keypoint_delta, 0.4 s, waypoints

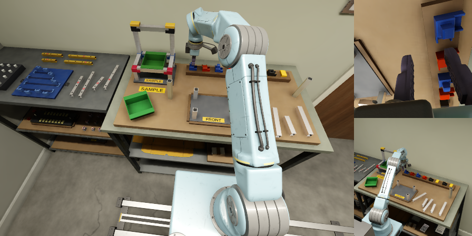R 83 528 679, 0 100 -1, 10 1 100, 36. Base. Camera 659, 0 84 54, 100 0 0

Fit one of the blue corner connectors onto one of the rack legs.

R499523534499501501499501501
